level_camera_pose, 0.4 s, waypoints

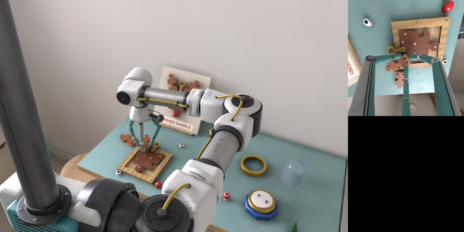R -121 813 851, 0 100 0, -88 0 -47, 29, tips 0 -23 199, 11 7 197, -23 14 200. Camera 1671, -1 62 79, 100 1 0
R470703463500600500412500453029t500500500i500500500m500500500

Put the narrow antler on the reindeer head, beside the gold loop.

R470705463500600500412500453015t500509498i498499500m511488496
